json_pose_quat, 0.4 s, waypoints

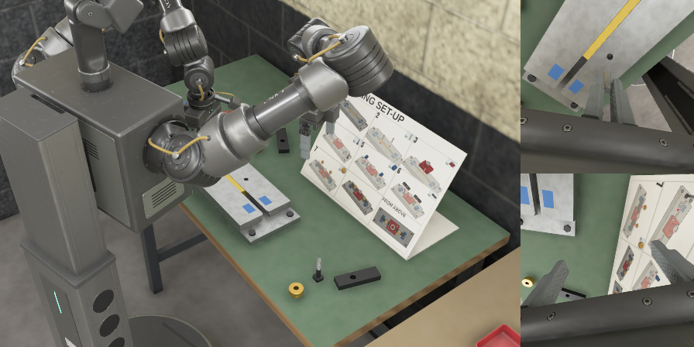R 430 -311 193, 0 0 -100, 99 12 0, 110. L 302 -48 137, 0 0 -100, -97 -26 0, 10. Base. Camera -641 -1049 1163, 58 50 -64, 65 -76 -1
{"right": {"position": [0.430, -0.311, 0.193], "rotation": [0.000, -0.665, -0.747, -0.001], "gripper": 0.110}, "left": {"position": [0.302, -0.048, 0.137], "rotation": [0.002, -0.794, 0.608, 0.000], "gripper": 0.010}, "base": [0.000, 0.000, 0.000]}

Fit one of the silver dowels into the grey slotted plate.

{"right": {"position": [0.430, -0.310, 0.193]}, "left": {"position": [0.301, -0.058, 0.138], "rotation": [0.001, -0.792, 0.610, 0.001], "gripper": 0.001}}
